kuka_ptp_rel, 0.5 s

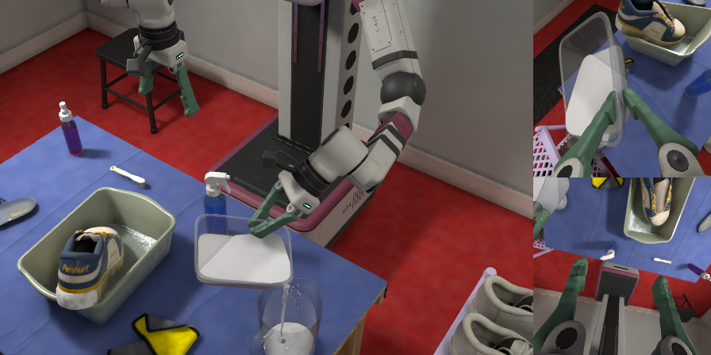R joints 89 -7 30 -164 111 -149, 523 74 407, 0 0 -100, 0 -100 0, 100. L joints 20 40 68 -106 59 -55, 560 305 238, 61 -42 -67, -59 -81 -3, 3. Torso joints 516. Camera 1158 787 1075, -58 -45 -68, -60 80 -1

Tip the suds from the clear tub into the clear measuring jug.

L: PTP_REL {A1 0.04, A2 -0.09, A3 -0.89, A4 2.11, A5 -0.79, A6 0.47}
L: GRIP(0.1)
